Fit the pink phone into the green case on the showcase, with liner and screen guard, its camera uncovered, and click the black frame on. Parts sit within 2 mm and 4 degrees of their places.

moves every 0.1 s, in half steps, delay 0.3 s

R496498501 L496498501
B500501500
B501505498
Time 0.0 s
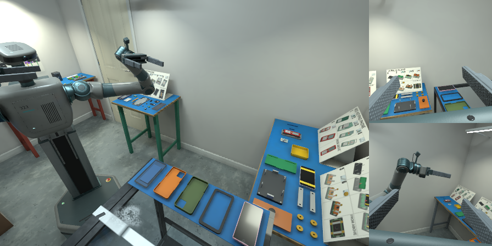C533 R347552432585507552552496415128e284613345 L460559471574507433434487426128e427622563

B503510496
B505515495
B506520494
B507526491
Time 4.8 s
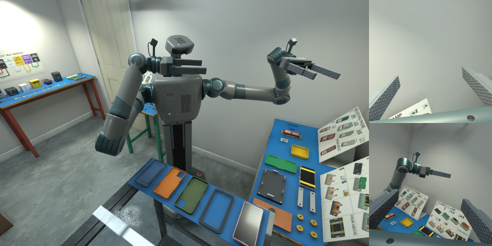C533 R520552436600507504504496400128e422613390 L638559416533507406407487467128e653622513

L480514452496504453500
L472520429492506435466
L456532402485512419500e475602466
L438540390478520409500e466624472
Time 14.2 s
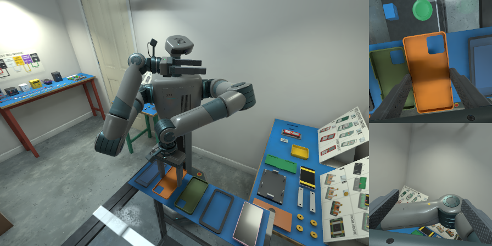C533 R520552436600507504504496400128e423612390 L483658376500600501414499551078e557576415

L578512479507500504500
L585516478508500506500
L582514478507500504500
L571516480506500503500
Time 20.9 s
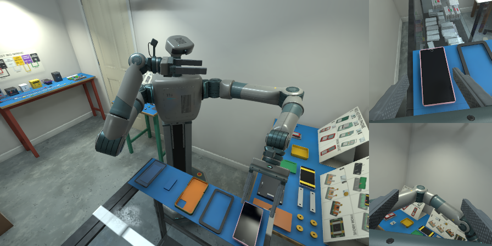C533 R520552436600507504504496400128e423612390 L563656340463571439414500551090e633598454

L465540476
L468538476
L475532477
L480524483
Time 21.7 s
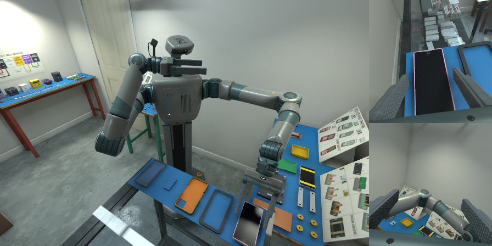C533 R520552436600507504504496400128e423612390 L557665334463571440414500551090e627602446

hold
hold
L499498501500500500478
hold
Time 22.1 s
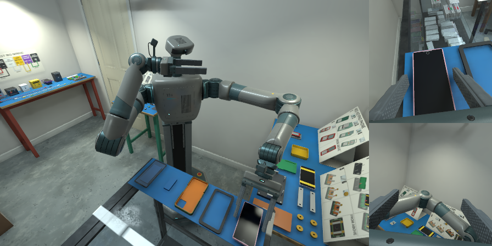C533 R520552436600507504504496400128e423612390 L556666334463571439414500551090e626603445

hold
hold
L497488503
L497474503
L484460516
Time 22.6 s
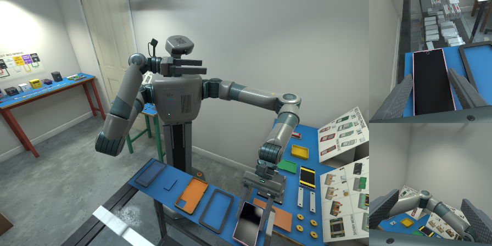C533 R520552436600507504504496400128e423612390 L556666333463571440414499551073e626603445

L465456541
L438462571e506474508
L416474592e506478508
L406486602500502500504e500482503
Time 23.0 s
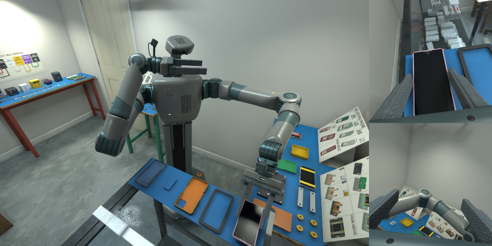C533 R520552436600507504504496400128e423612390 L555663334463571440414499551073e626602445

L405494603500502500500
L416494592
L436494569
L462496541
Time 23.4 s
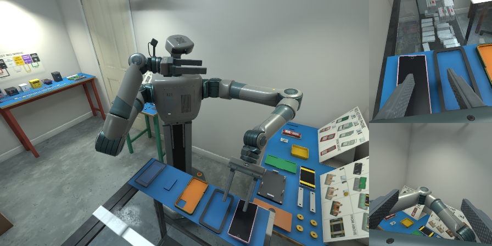C533 R520552436600507504504496400128e423612390 L543659348464570439414500551068e628598447

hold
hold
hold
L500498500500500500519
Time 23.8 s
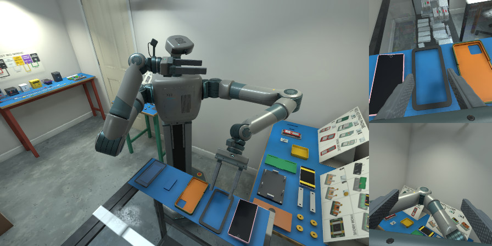C533 R520552436600507504504496400128e423612390 L533658359463570439414500552068e627598447

L513500490497500497500
L530504476496500493500
L548510458494498489500
L565512444493498487500
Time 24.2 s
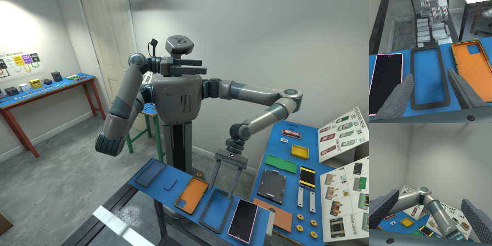C533 R520552436600507504504496400128e423612390 L533658359463570439414500552085e627598447

L572514437492498486500e499500499
L572514437492498486500
L567512442493498487500
L557510449493498487500
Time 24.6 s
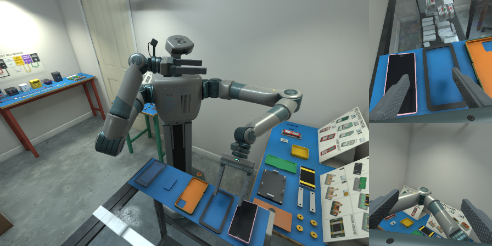C533 R520552436600507504504496400128e423612390 L541660352468571437414506551087e628599447

L537514458
L517518466
L501518476497500497500
L494516486
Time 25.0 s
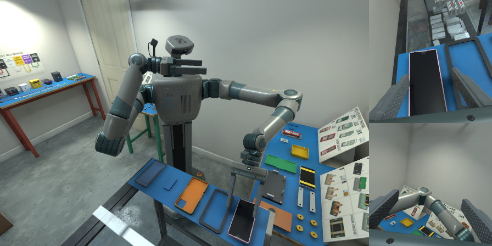C533 R520552436600507504504496400128e423612390 L552663342473570434415514550087e628599447

L493508493499500499500
L496502499
hold
hold
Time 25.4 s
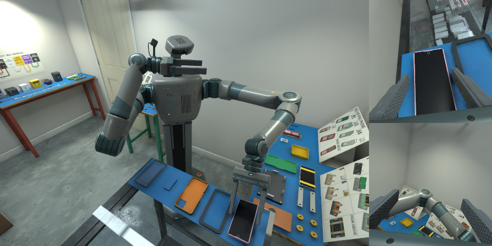C533 R520552436600507504504496400128e423612390 L553666338474570433415516550087e626601445

L499498501500500500481
hold
hold
hold
L499496501
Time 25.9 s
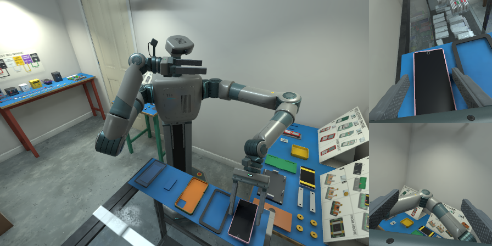C533 R520552436600507504504496400128e423612390 L552666337474570433415517550082e626601445

L499484501
L496472504
L480460520501500501500e499474501
L460458542504500507500e500476503
L438466568507500510500e501480504
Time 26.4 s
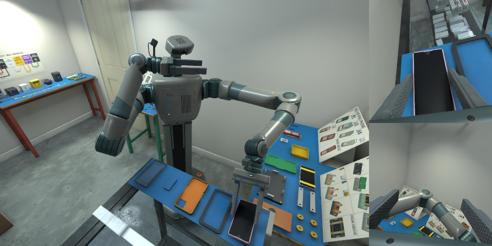C533 R520552436600507504504496400128e423612390 L553665337474570433415516550073e625601445

L422476586508500514500e501490504
L416484592510502516500
L419490589510502516500
L433492575508502514500
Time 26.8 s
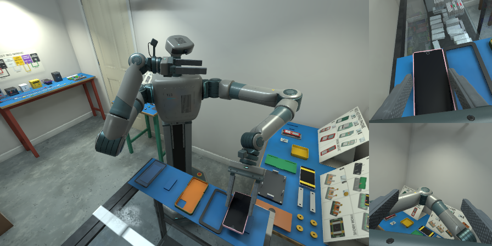C533 R520552436600507504504496400128e423612390 L546660344472571435414512550073e626597446

L448494558
L467496535504502507500
L482498518
L493498507501500501500
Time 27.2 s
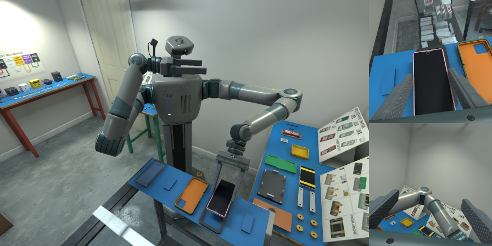C533 R520552436600507504504496400128e423612390 L534658357466571439414503551073e626597446

hold
hold
hold
L480496506499500499500
L459498510499500496500e475494472
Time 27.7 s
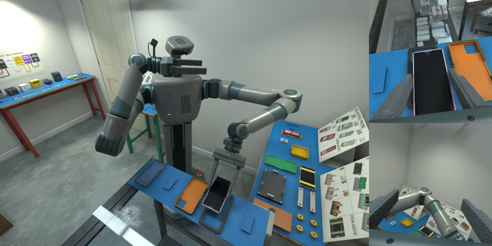C533 R520552436600507504504496400128e423612390 L531658360464571440414500551073e626598446

L432500517499500493500e452490452
L412502520500500492500
L405502521499500490500
L407502520500502492500
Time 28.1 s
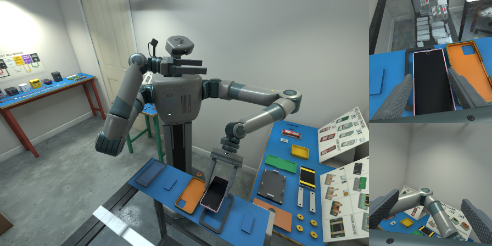C533 R521552436600507504504496400128e423612390 L528658361465572440414501551073e625598445

L419506518499502493500
L433510515e444500457
L453512513e459504470
L469512508e472506480
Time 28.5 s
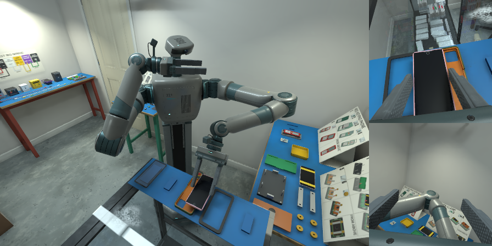C533 R520552436600507504504496400128e423612390 L512659364469573440415506552073e612597433

L484516507e486518489
L492520506e493520493
L497518503
L499514501
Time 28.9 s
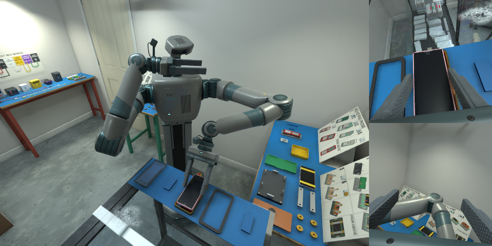C533 R520552436600507504504496400128e423612390 L506661365469573439415507552073e607597429

L497506497
L496502496
L496500499496500501500
L496502501493500504500
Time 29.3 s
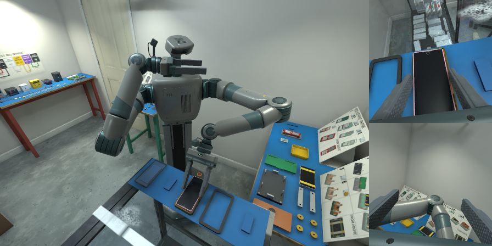C533 R520552436600507504504496400128e423612390 L505665365469573440415507552073e606600428

L496502504
L496502507496500504500
L496500507500500506500
L497502506503500506500
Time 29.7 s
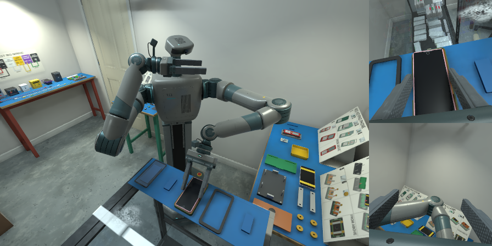C533 R520552436600507504504496400128e423612390 L504666365468572438415507552073e606601428

L499502504504500507500
L500502503504500507500
L503502503503500506500
L504502501501500504500
